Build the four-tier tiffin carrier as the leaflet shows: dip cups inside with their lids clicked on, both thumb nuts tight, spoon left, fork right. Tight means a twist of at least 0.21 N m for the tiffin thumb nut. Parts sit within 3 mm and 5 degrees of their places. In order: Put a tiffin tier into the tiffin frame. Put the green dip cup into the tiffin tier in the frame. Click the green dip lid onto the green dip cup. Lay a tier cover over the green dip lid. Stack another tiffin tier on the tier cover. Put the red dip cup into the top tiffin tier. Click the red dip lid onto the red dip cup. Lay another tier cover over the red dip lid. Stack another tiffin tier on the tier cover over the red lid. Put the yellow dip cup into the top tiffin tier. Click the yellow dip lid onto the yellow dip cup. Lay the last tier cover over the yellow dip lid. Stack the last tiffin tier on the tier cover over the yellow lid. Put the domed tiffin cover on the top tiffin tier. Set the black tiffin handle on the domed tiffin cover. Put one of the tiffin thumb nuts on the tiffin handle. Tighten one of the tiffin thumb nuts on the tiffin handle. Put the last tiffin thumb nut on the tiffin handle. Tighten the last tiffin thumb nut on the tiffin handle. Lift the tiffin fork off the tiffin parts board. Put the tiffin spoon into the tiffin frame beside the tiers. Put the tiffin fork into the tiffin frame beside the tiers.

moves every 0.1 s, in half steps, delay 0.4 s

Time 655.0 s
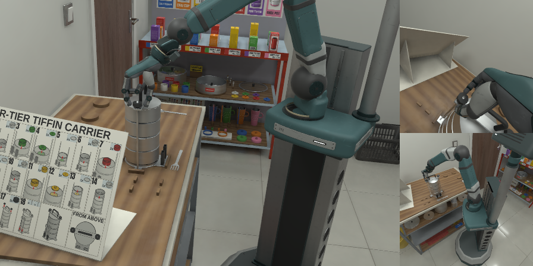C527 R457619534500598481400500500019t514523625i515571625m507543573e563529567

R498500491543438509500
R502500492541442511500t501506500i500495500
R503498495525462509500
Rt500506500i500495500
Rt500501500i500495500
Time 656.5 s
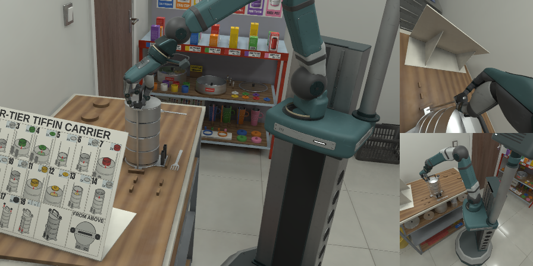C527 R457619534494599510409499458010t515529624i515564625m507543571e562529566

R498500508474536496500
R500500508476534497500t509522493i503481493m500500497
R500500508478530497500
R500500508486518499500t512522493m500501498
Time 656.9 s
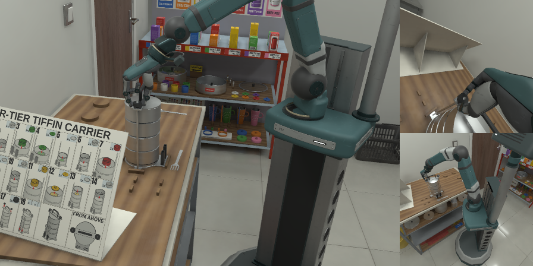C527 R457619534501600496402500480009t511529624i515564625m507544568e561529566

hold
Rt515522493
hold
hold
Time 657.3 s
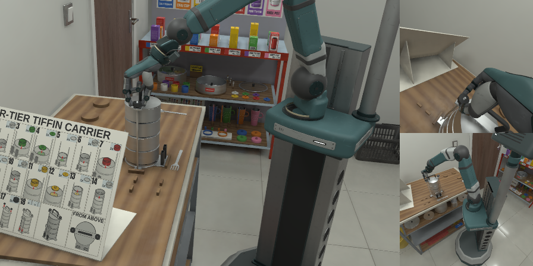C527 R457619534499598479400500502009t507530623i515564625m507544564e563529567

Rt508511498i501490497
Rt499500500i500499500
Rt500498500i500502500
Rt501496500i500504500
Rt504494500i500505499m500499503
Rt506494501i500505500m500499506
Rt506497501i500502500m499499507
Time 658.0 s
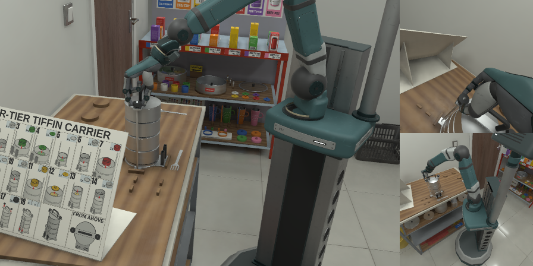C527 R457619534499598479400500502011t506529623i516565626m507545563e563529567

Ri499500500m499500506
Rt503500500m499500505
Rm500500502
Rm500500502
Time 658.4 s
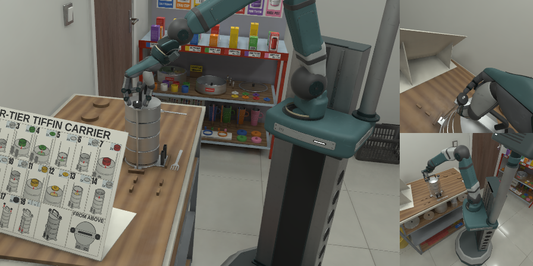C527 R457619534499598479400500503019t511523624i516571625m507543567e563529567

Rt501500500
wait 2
R499500496524468503500
R498500491548436506500
R501500488558418515500
R504500489553422520500t500505500i500496500
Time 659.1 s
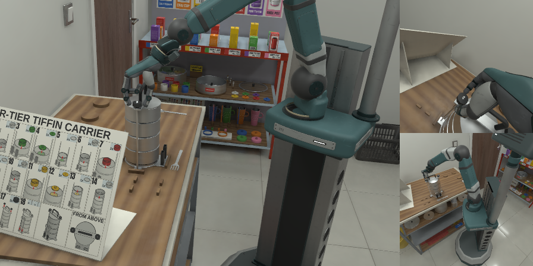C527 R457619534499598479400500503019t515523624i515571625m506543573e563529567

R506498493534450513500
R503500497513480505500i500496500
Rt500504500i500496500
Rt500499500i500496500
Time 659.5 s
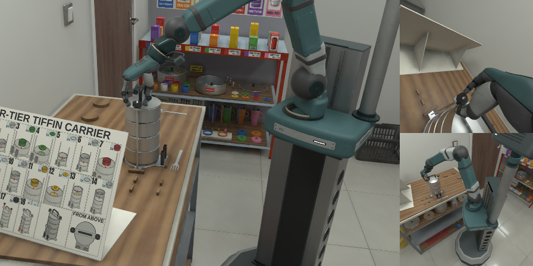C527 R457619534497600505406499467019t515523624i515571625m506543573e562529566

Ri500496500
Rt500505499i500495499
Rt501517495i502486495m500500498
Rt502527491i504476491m500500497
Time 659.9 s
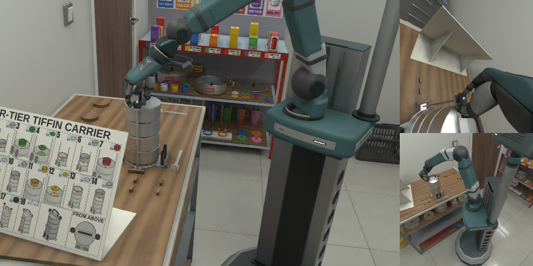C527 R457619534488598518416500446013t515527624i515567625m506543573e562529566

Rt503529489i505474489m500500497
R500498500498502500500t503528490m500500497
R498498502493512496500m500500497
R497500503485524493500m500500497
R497500503480532490500m500500497
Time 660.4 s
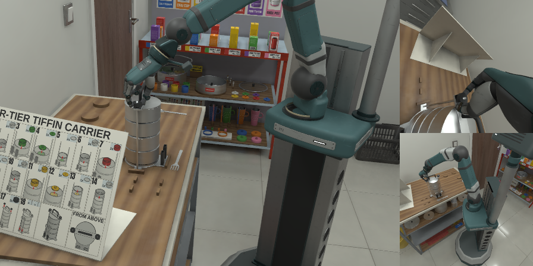C527 R457619534488598518416500446010t515528624i515564625m506543572e562529566

R497500505478534489500
R498500508477536491500m500500497
R498502508475538493500
R500502510475538495500
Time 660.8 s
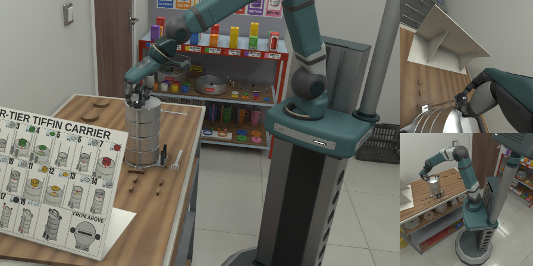C527 R457619534492599514411499454009t515529624i517564625m506543568e562529566

R499502512476536497500t509527490m500501498
R499502512478532497500
R501504513480530500500t512526490i502475490
R502504511486520499500
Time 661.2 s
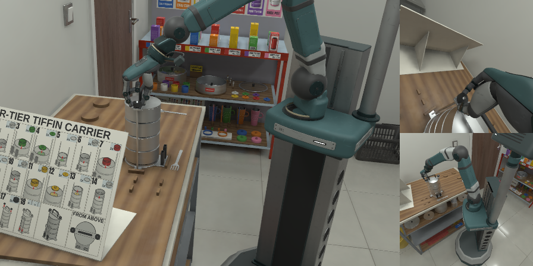C527 R457619534500600498403500477009t511530624i517563625m506543565e561529566

Rt514526491m500501499
hold
R500502508t515525491
hold
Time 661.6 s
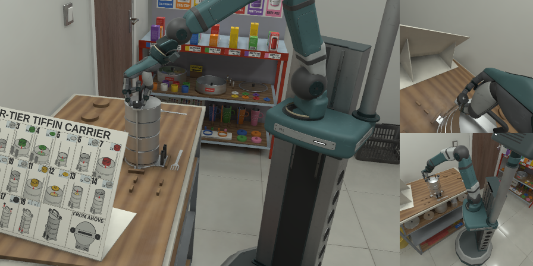C527 R457619534500598481400500500008t508531623i518563625m506544563e563529567

Rt516525491i500474489
Rt513519494i500478492
Rt504507499i499493498
Rt498499500i498501500
Rt498497500i499503500
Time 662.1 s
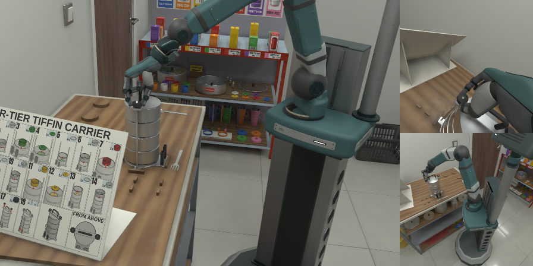C527 R457619534499598479400500504008t509531623i520564625m506545562e563529567

Rt500495500i499504500
hold
hold
Rt502497500i498500500m500499503
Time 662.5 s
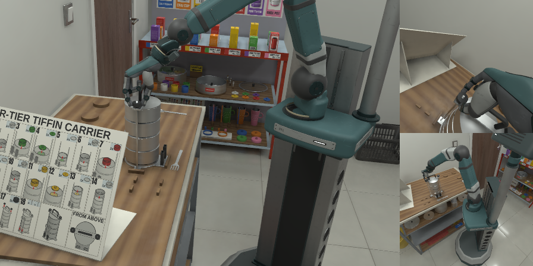C527 R457619535499598479400500504010t509530623i521566626m506545562e563529567

Rt504497501i497500500m500498507
R499498496t505498501i497501500m500499508
R500496492500498500500i497501500m500499507
Rm500500505
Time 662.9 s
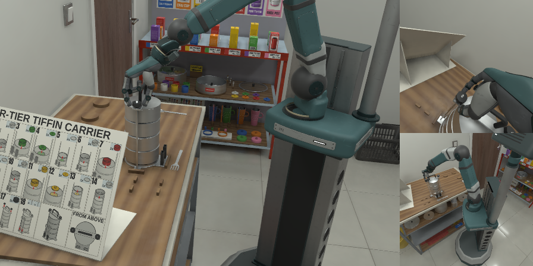C527 R457619535499598479400500504016t509526623i520569626m506545562e563529568

Rt501500500m500500504
hold
hold
hold
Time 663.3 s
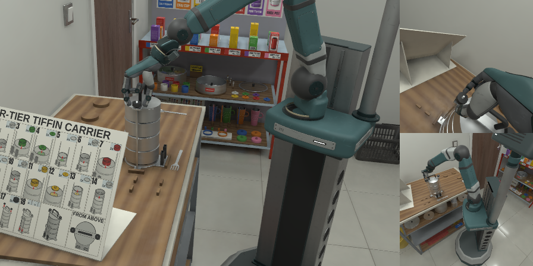C527 R457619534500598479400500503018t514524624i516570626m506543572e563529567

R500480500
R500460502
R502442509500502502500
R504438521499504504500
R510440549501508506500
